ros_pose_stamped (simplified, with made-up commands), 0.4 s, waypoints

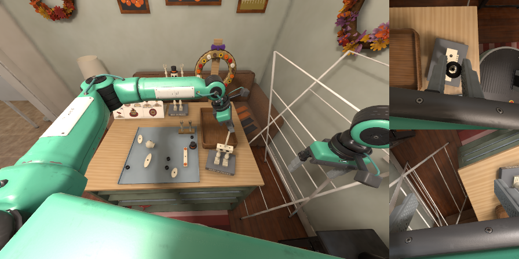R 389 -324 345, 0 0 -100, 0 100 0, 110. L 556 -73 330, 0 -47 -88, -100 0 0, 20. Base. Head 11 47. Camera 134 13 747, 67 13 -73, 19 -98 0
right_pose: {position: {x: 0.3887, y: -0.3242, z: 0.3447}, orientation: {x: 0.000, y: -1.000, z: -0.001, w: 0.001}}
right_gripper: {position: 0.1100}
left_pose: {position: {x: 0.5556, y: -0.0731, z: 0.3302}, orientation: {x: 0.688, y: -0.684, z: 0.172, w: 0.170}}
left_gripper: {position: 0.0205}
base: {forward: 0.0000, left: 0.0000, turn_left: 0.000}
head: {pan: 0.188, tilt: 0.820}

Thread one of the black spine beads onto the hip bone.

right_pose: {position: {x: 0.3888, y: -0.3244, z: 0.3446}, orientation: {x: 0.000, y: -1.000, z: -0.001, w: 0.001}}
left_pose: {position: {x: 0.5551, y: -0.0724, z: 0.2770}, orientation: {x: 0.688, y: -0.685, z: 0.172, w: 0.170}}
left_gripper: {position: 0.0096}
head: {pan: 0.187, tilt: 0.820}
